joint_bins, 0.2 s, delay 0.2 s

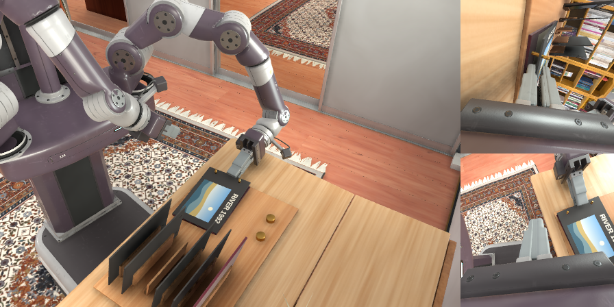R joints -32 11 17 125 91 37 39, 303 124 164, -2 71 -71, 100 2 0, 0. L joints 37 48 43 68 -122 -83 -69, 419 222 31, 14 -94 -30, 9 -29 95, 9. Torso joints 493. Base. Camera 922 -336 741, -52 56 -65, 73 69 1

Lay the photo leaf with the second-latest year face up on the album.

128 128 128 128 128 128 128 1 131 123 128 132 128 119 128 26 128 128 128 128
